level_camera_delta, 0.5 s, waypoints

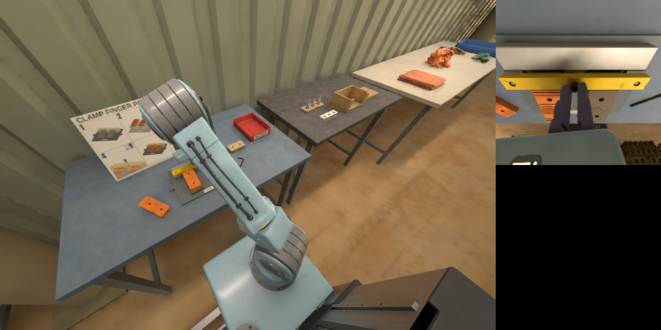R -244 568 523, 1 100 -1, 69 0 72, 11. Base. Camera 636, 0 76 66, 100 0 0

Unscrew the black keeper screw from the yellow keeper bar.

R495501501499372501490 B500500500
